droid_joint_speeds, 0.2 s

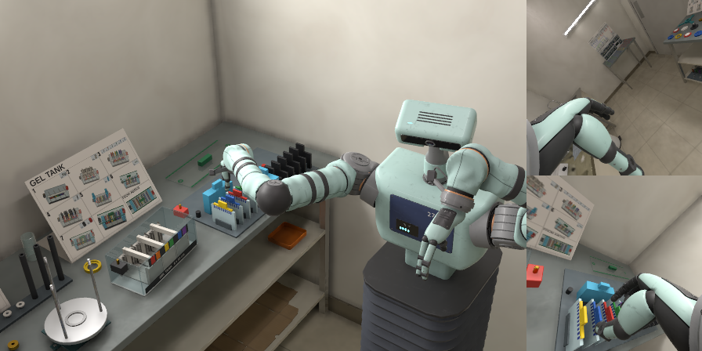R joints 105 28 108 121 -83 -44 15, 162 -652 1065, 0 -17 -99, -63 -77 13, 26, tips 13 12 105, 13 64 105, 5 37 62. L joints 136 73 -81 96 138 -112 90, 454 188 1352, 0 0 -100, -100 0 0, 81, tips 13 10 103, 18 -89 104, 3 -90 105. Torso joints 264. Base. Camera 1420 576 2203, -64 -55 -54, -62 78 -4

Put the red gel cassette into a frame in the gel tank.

[0.17, 0.34, -0.10, 0.21, 1.09, -0.02, -1.91, 0.65, 0.000, -0.010, 0.000, 0.000, 0.015, 0.000, 0.000, 0.002, 0.006, 0.00, 0.00, 0.00, 0.00, 0.00, 0.00, 0.00, 0.00, 0.000, 0.000, 0.000, 0.000, 0.000, 0.000, 0.000, 0.000, 0.000, 0.000, 0.000, 0.000, 0.00]
